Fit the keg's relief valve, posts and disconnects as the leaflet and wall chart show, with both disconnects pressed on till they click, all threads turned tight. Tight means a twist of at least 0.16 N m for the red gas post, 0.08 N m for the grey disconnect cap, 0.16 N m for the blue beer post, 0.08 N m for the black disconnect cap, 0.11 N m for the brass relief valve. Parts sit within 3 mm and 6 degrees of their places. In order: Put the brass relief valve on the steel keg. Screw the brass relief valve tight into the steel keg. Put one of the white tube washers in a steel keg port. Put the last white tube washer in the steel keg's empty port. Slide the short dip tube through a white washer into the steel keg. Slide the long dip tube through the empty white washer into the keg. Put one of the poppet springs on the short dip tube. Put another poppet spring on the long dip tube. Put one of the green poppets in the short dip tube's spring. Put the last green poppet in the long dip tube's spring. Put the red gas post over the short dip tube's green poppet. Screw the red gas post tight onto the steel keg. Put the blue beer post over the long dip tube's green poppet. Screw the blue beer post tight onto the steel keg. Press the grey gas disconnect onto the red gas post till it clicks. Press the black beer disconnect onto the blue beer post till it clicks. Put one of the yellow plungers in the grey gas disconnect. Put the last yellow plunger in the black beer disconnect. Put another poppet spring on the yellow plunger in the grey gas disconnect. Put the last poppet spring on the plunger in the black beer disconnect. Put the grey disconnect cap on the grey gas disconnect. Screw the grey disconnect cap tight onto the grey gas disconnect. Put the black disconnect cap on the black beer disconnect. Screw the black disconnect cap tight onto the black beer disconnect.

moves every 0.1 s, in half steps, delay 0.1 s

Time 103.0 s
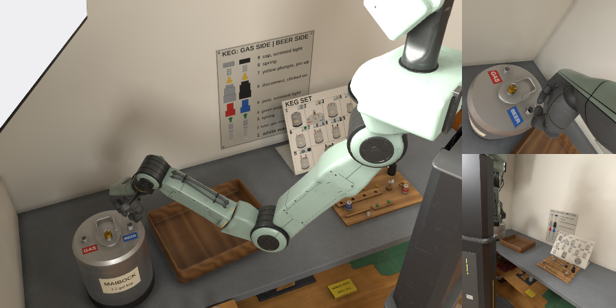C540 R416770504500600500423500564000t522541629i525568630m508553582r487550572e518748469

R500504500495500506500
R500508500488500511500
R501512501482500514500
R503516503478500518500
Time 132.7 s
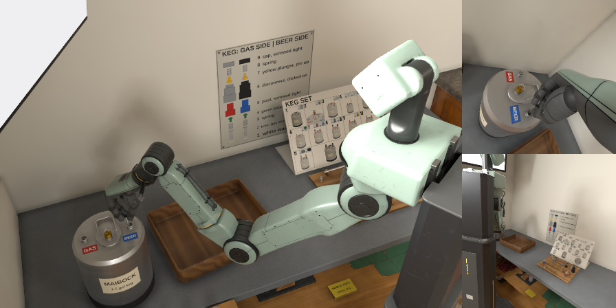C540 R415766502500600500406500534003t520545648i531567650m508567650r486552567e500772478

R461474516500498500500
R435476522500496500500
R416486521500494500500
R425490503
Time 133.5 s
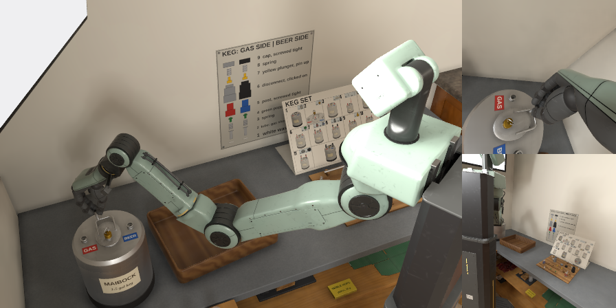C540 R392761502500600500404501529003t520545648i531567650m508567650r486552567e488757480

R477498469501498501500
R478496467501496501500
R478494467
R483496468500498500500
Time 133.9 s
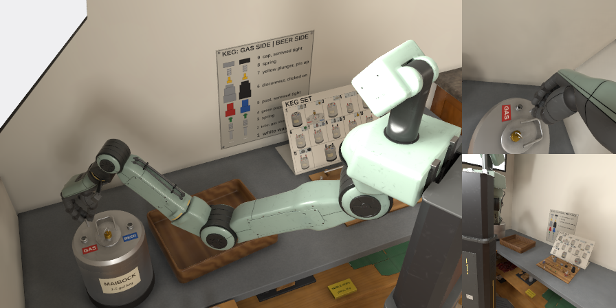C540 R387760495500600500404500527003t520545648i531567650m508567650r486552567e485754476

R486498474
R491498484
hold
Rt502509497i499495498m499496498
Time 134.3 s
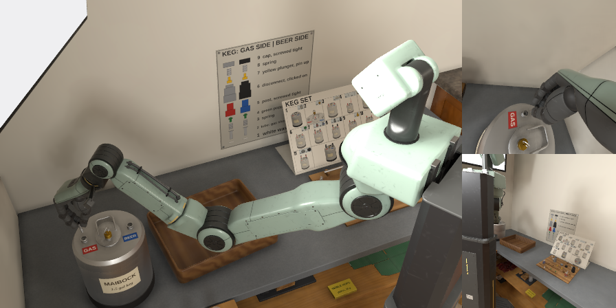C540 R384759490501600500403500526003t520545648i531567650m508567650r486552567e483752473

R501500501
hold
hold
hold
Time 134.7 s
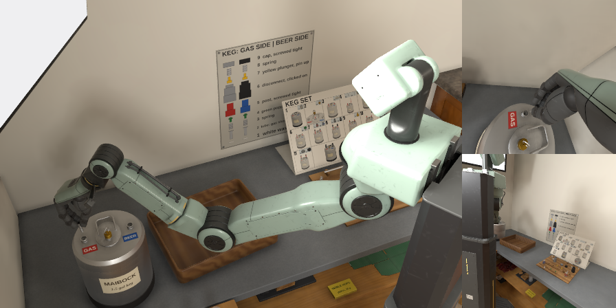C540 R384759490500600500403500526003t520545648i531567650m507567649r486552567e483752473

R503514497500500506500
R505528497501500511500
R505534497499500510500
R501528499500500506500
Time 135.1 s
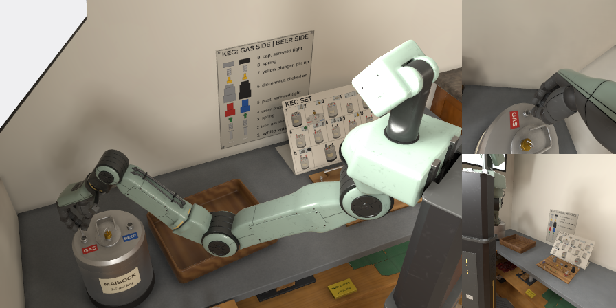C540 R385763490495600500404495526003t520545648i531568650m507567649r486552567e486756473

R500520500
R501514499
R500510500
R500510500
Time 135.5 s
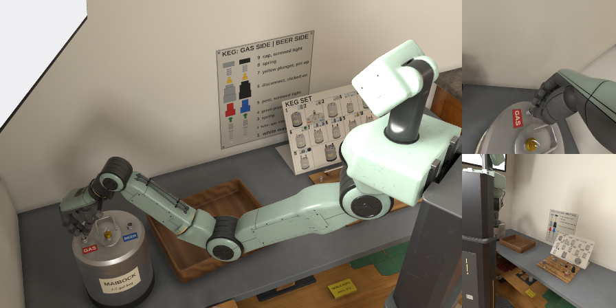C540 R385767490494600501404494526003t520545648i531568650m507567649r486552567e488760472

hold
hold
hold
R500510500
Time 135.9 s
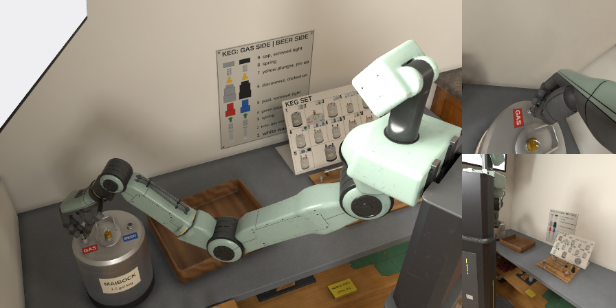C540 R385768490494600501404494526003t520545648i531568650m507567649r486552567e489761472

R500520500
R501522501
R500514500t500506498i499496498m500498499
R500506500t500502500i500498500m500499500
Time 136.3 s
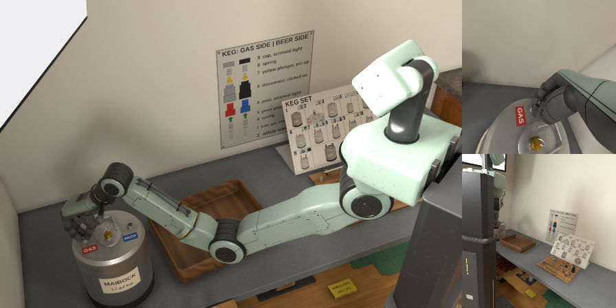C540 R385772490494600501404494526003t520545648i531568650m507567649r486552567e490763472

Rt500499500i500501500m500501500
hold
Ri500501500m500501500
Rt500500499i500501500m500502501
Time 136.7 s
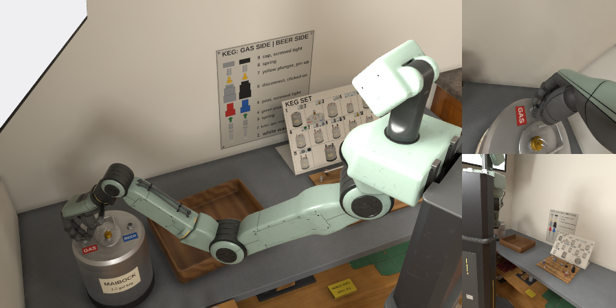C540 R385773490494600501404494526006t520543648i531569650m507567649r486552567e490763472

Rt500497500i500503500m500505501
Rt500493500i500508500m500510501r500498503
Rt500493501i499507500m500511501r501497507
Rt500496500i499504500m501507500r501497508
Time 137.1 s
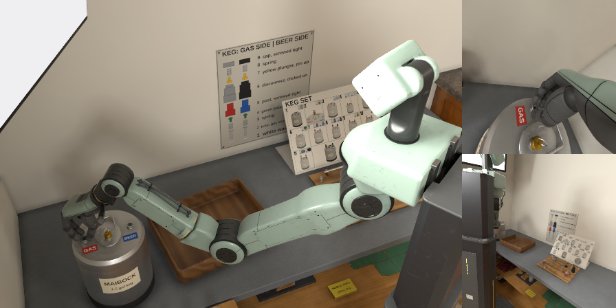C540 R385773490494600501404494526017t520539648i531574650m507574650r486551569e490763472

Rm501501500r500498507
Rr500499505
Rm500498500r500500504
hold
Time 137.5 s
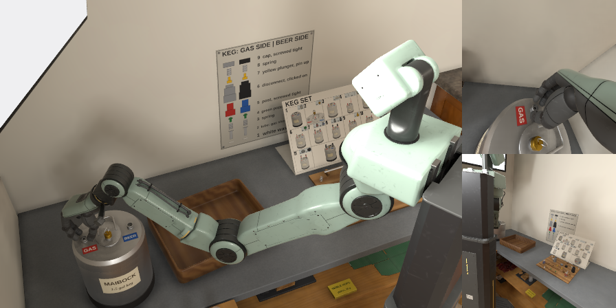C540 R385773490494600501404494526021t520536648i530577650m508577650r486548578e490763472

hold
R505478512t500502500i500498500m500498500
R513460528499502501500r500500499
R527464559499506501500t500499500i500499500r500500501
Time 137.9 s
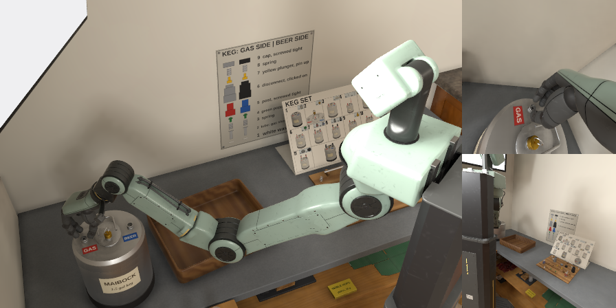C540 R386768493493600500404493527018t520538648i530575650m508575650r487548579e490762474

R537480587499508501500t499500500i500499500r500500501
R542486600499508501500t500504499i500498499m500498499r500500499
R543486598499510501500t500499500i501500500m500499500r500500499
R548486597499510501500t500502500i500499500m500498500
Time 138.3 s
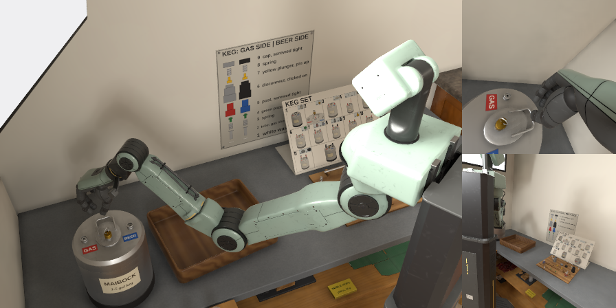C540 R394765510492600500406492532015t520539648i530574649m508574649r487548579e492762481

R552488595499510501500t500505499i500497500m500497499r500500497
R559492590499510501500t501508498i499495499m500496498r500500496
R567498584499510501500t500498501i500501500m500502500r500500501
R575504578499510501500
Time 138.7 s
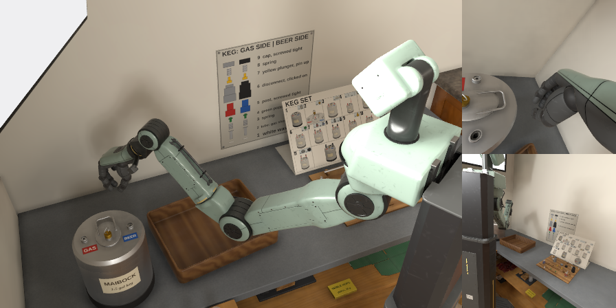C540 R408763533490599499409491541008t520543647i530571649m508571648r487548576e500765494

R582506571499510501500
R588510560499510501500m500501501
R592514553499510501500
R596518546499510501500
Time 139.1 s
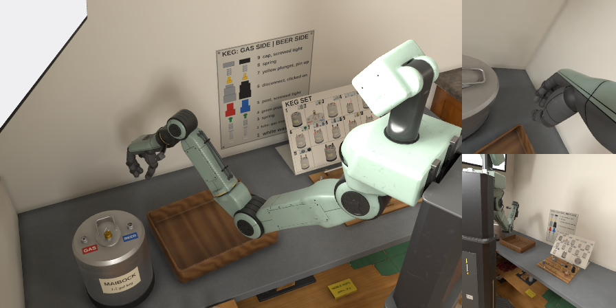C540 R425764546487599499412489547016t520539649i531574650m508574650r487548579e508770500

R598520540499510501500
R598522540499510499500
R598522540499510499500
R598522540499510501500
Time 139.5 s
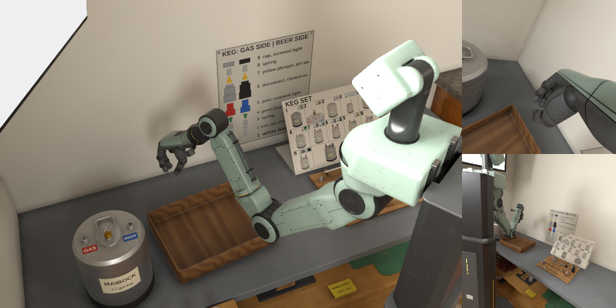C540 R450769557486599500417488554017t520538649i531574650m508574650r487548579e525780503

R597520539499508501500
R598520540497508500500
R598520540497510500500
R598522540497510500500
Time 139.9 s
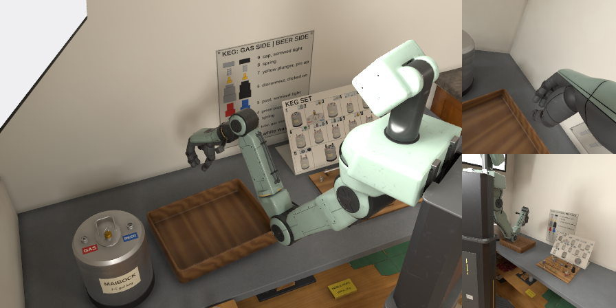C540 R469773565484599500421487559017t520538649i531574650m508574650r487548579e535784504

R598522540499510501500
R598520540499510501500
R597520539497508500500
R598520540497508500500
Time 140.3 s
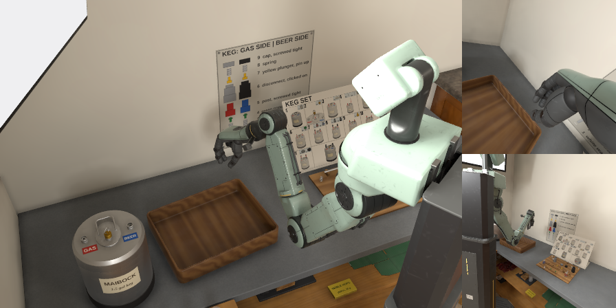C540 R491778574482598500426487565017t520538649i531574650m508574650r487548579e548789504

R598522540500510500500
R598522540500510500500
R597520539499510501500
R598520540499510501500
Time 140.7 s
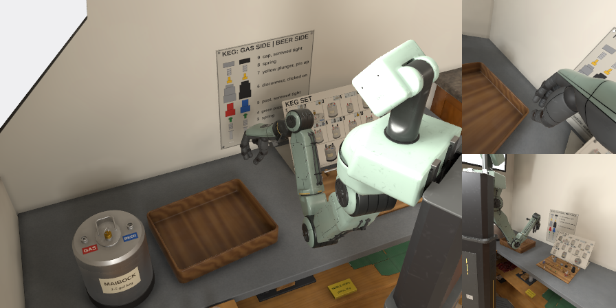C540 R513782583481598500430486571017t520538649i531574650m508574650r487548579e559791504

R598520540499510501500
R598520540499510501500
R598520540499510501500
R600520539499510501500
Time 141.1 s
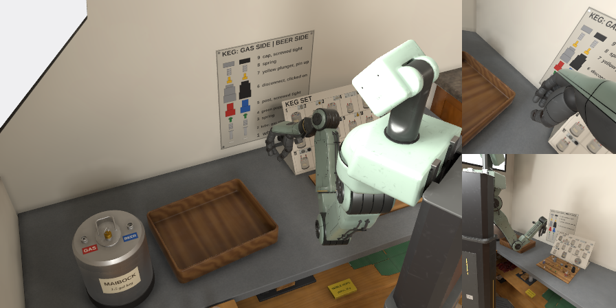C540 R538787593478598500437486576017t520538649i531574650m508574650r487548579e571790506

R600520539500510500500
R597520539500510500500
R597520539499510501500
R598520540499510501500
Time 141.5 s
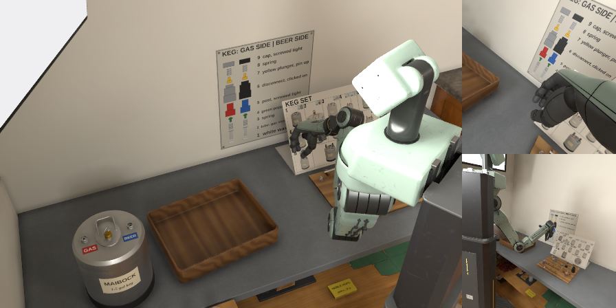C540 R557792600477597501442486580017t520538649i531574650m508574650r487548579e578789507

R598520540500510500500
R597520539500510500500
R598518540500510500500
R598518540500510500500
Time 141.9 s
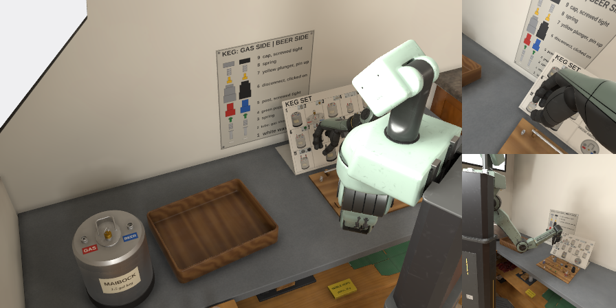C540 R580796609475597501448486585017t520538649i531574650m508574650r487548579e588785512

R600520539499510501500
R598520540499510501500
R597520539500510500500
R597520539500512500500
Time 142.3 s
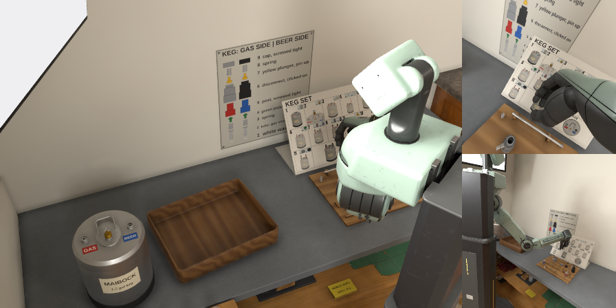C540 R605801619473596502456486588017t520538649i531574650m508574650r487548579e601774519

R597518539500512500500
R584516535501508499500
R571514529501508499500
R564512528500508500500
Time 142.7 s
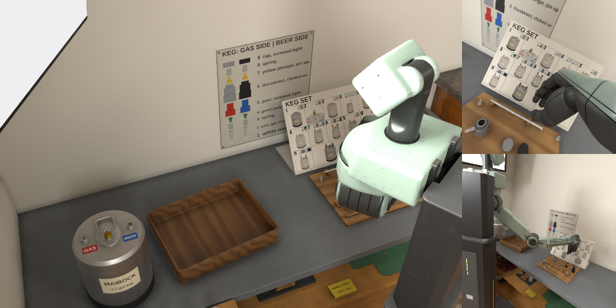C540 R624805627472596503462486591017t520538649i531574650m508574650r487548579e612762526

R555510525500506500500
R544506520501504499500
R523504510
hold
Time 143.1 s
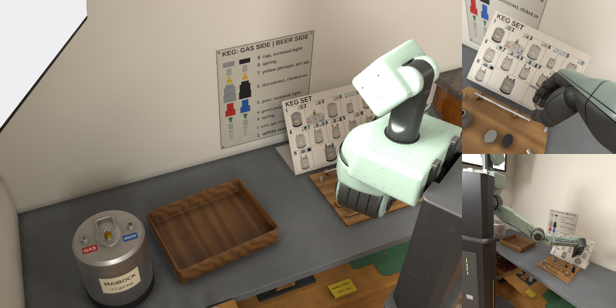C540 R633807631472596504465486592017t520538649i531574650m508574650r487548579e618751531

R497500500501502499500
hold
hold
hold
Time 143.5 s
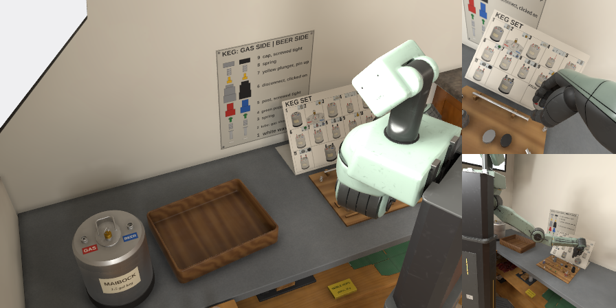C540 R633807631472596504465486593017t520538649i531574650m508574650r487548579e618752530

R500510500e501510501
R500526500e501526501
R500542500e500538500
R500548500e501538501
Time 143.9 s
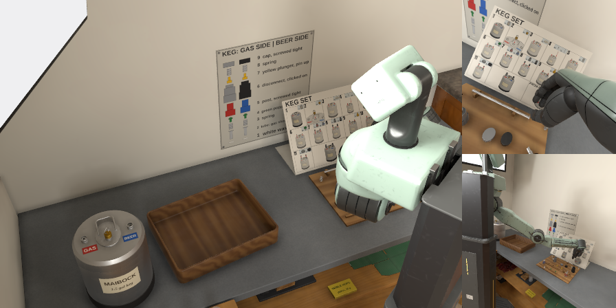C540 R633811631473596504465486593017t520538649i531574650m508574650r487548579e618755530

R500546500e501536501
R500538500e500536500
R500528500e500538500
Re500530500
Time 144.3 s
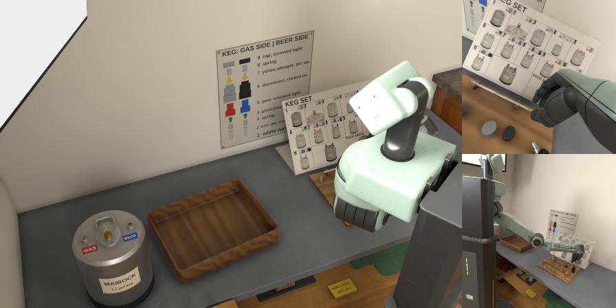C540 R633821631472596504465486593017t520538649i531574650m508574650r487548579e618763530

hold
hold
hold
hold
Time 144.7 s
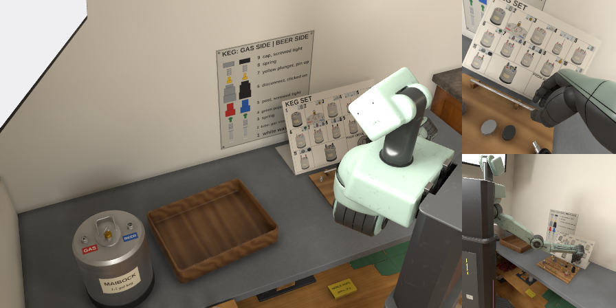C540 R633822631472596504465486593017t520538649i531574650m508574650r487548579e618767530

R482512505
R467524510
R468534509
R479538505
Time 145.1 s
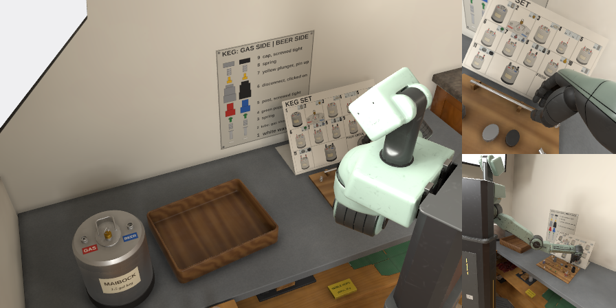C540 R628826633473596504465486593017t520538649i531574650m508574650r487548579e615769531

R492532500
R497520500500500500500
hold
hold
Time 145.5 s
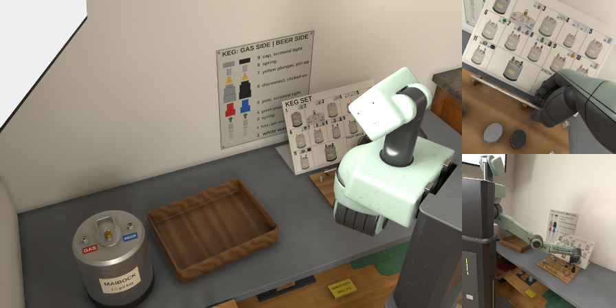C540 R627831633472596504465486593017t520538649i531574650m508574650r487548579e615768531

hold
Rt500502500i500499500m500498500
Rt500505500i500496500m500495500
Rt500505500m500495500
Rt500505500i500496500m500494500
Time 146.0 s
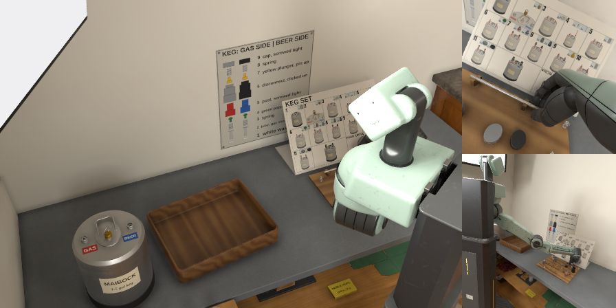C540 R627831633473596504465486593013t520540649i531573650m508572650r487548579e615768531

Rt500505500i500496500m500494500
Rt499500500i500496500m500497500
R500502500t500500499i500495500m500500499
Rt500505498i500499499m500496498
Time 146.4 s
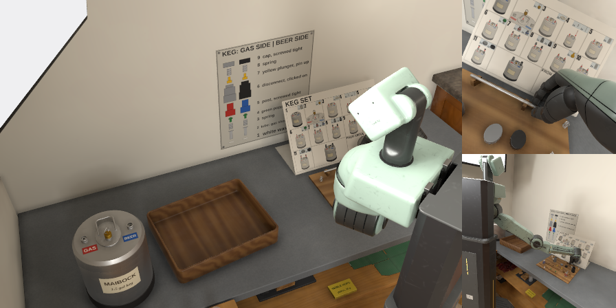C540 R627831633473596504465486593005t520543649i531568650m508567651r487548579e615768531

Rt501514496i499497498m499493497r500500498
Rt502520494i498494497m499490496r500500496
Rt502521493i498492497m499490496
Rm499489495r500500497
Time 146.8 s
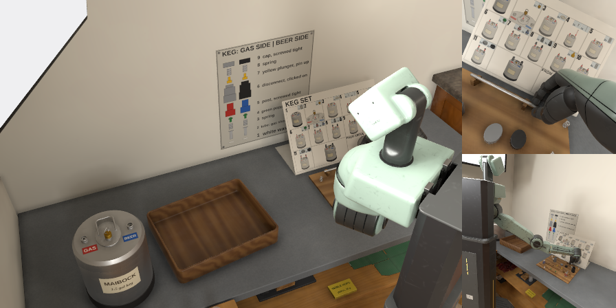C540 R627832633473596504465486593002t520545649i530567649m508567650r487548576e615768531

Rr500500497
Rr500500497
Rr500501497
R500498500r500501497
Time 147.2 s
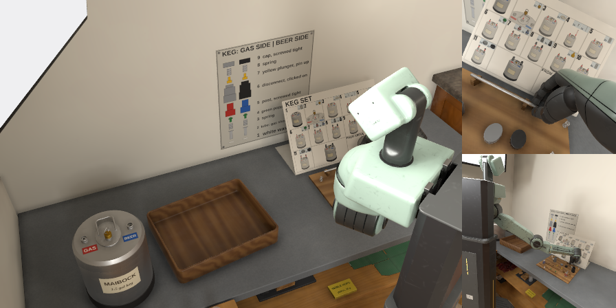C540 R627832633473596504465486593002t520546649i530567649m508566650r487549573e615768531

R500496500
R500490500r500501497
R499470499
R494452497
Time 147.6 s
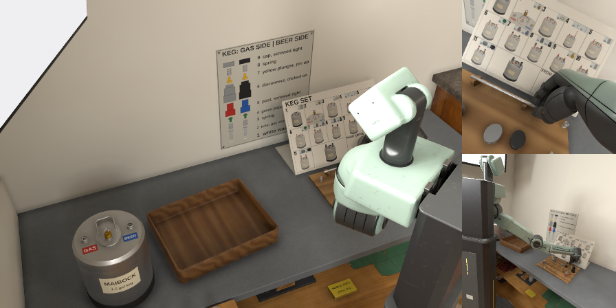C540 R627830633473596504465486593002t520546649i530567649m508566650r487550569e614769531

R480452490501498499500r500502499
R467460483504496498500
R459466480504496498500
R458466478504494498500
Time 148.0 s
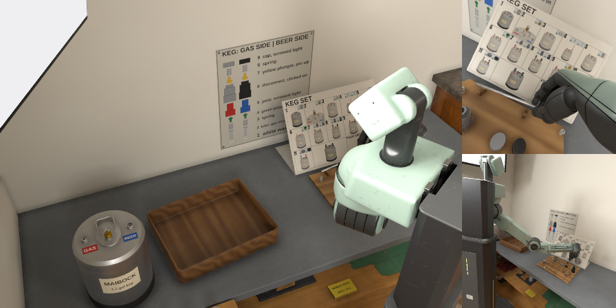C540 R622820631474596506463484592001t520546648i530567649m508566650r487552568e609779526

R449466470507494498500
R439466466507494498500
R429464463508492497500t501517494i498491497
R423458460511490497500
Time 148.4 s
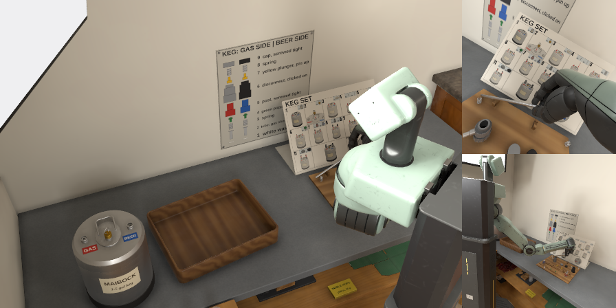C540 R612813625476597510460481590000t520548648i530567649m508564650r487552568e604787521

R418456456510490498500
R414454455508490497500i498489496m500493496
R413454454510488495500
R413454454511488497500
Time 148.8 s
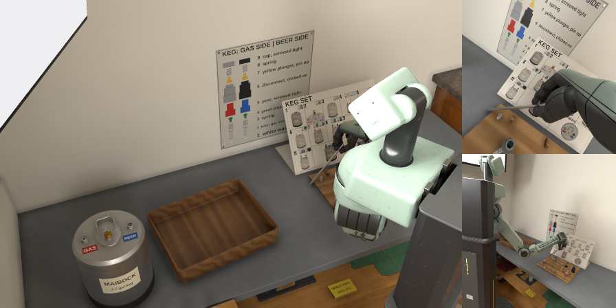C540 R594803616479596517453475585000t519550648i530568650m508562649r487552568e595796514

R411454455511490497500
R411454455510490495500
R410454454510488495500t504513496i498489496m499494498
R413452454511488497500t503512495i499494498
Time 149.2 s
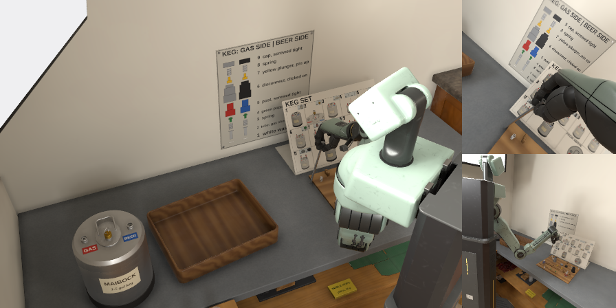C540 R575792606481595524446470579000t518554646i530564649m508560647r487552568e586802508

R413452454510490498500m499495498
R413452454511490497500
R413454457511490497500m500494497
R413452457510490495500
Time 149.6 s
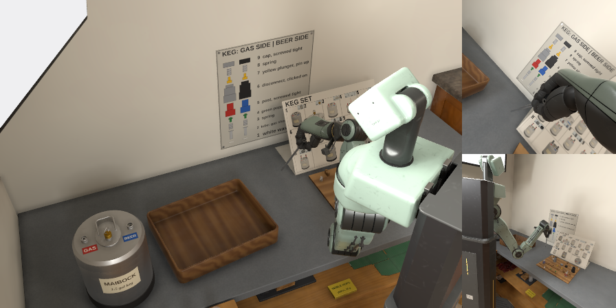C540 R553780594483593532439464571000t521556646i530562648m507560648r487552568e576805505

R414452455510488495500
R413452454511488497500t500510496i499495498
R413452454511490497500
R414454455511490497500
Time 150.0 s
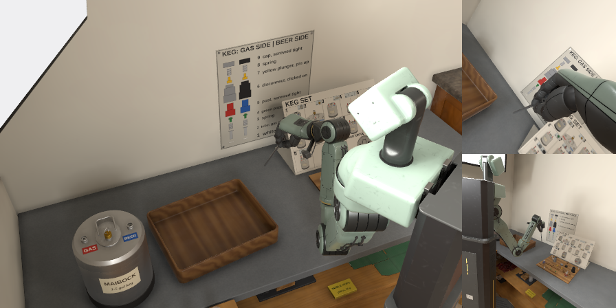C540 R536771586484591538433462563000t522556646i530563649m508560648r487552568e570805507

R415454454511490497500
R415452454511490497500
R414452455512490495500
R414454455511490494500
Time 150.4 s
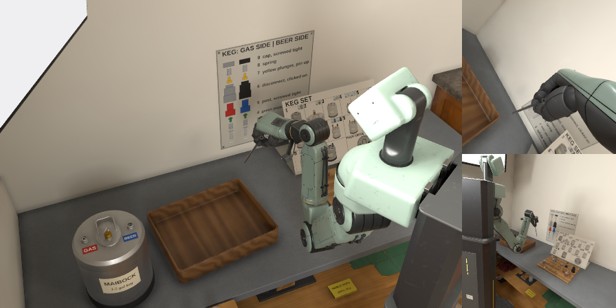C540 R514759574484587546427458554000t522556646i531563649m508560648r487552568e554801510

R413452454510490495500
R414452452511490497500
R415454454511490497500
R415454454511490497500
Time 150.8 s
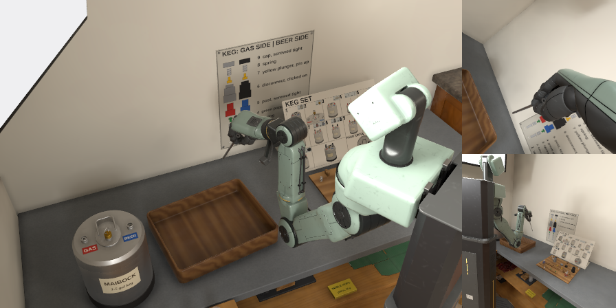C540 R495748564484584552421457544000t522556646i531563649m508560648r487552568e536795511

R414454452512490495500
R414454452512490495500
R414456449512490495500
R415460445512490495500
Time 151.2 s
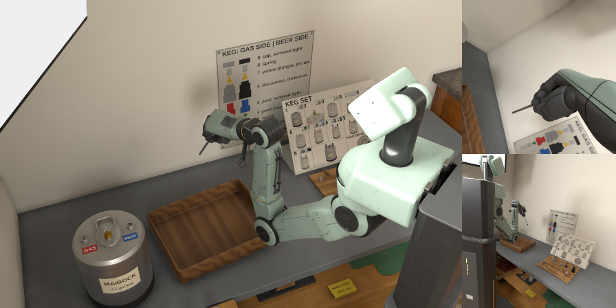C540 R478739555483580558417457536000t522556646i531563649m508560648r487552568e522789508

R422466443515488495500
R429472444519484493500
R436478448522482493500
R442484451525480490500
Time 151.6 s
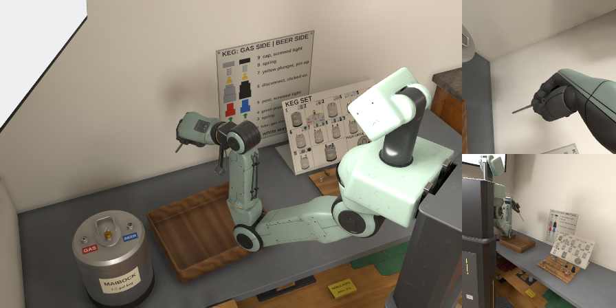C540 R460731543481573565412458523000t522556646i531563649m508560648r487552568e507784498

R446488449526478489500
R448488448526478489500
R448490448528478490500
R449492446528478490500
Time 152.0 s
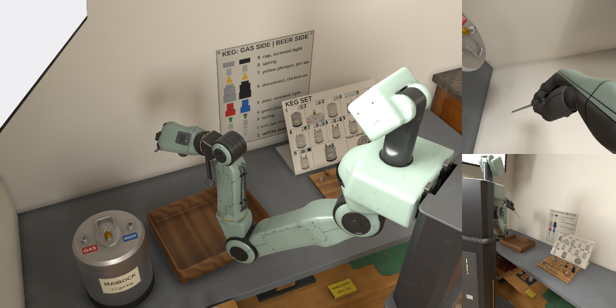C540 R446727531475560576407465497000t522556646i531563649m508560648r487552568e500785485

R450494445526478489500
R450494445526478489500
R450494445528478490500
R449496446528478490500
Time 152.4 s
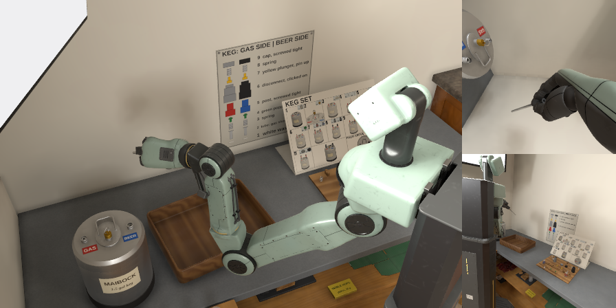C540 R435725520468547582406474478000t522556646i531563649m508560648r487552568e498785478

R449496446526478489500
R450494445526478489500
R455494449525478490500
R458496454524480492500
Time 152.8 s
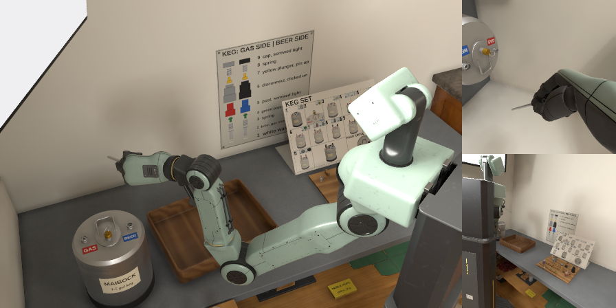C540 R423723508458533585409490459000t522556646i531563649m508560648r487552568e496786470

R468504466517486493500
R485516484
R497520497
R500510503501498501500
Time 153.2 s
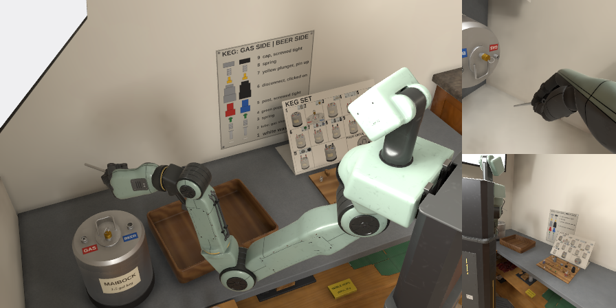C540 R416725500451525584414500449000t521556646i531564649m508560648r487552568e497787465

R501502501
R500500500500500500500
R500500500
hold
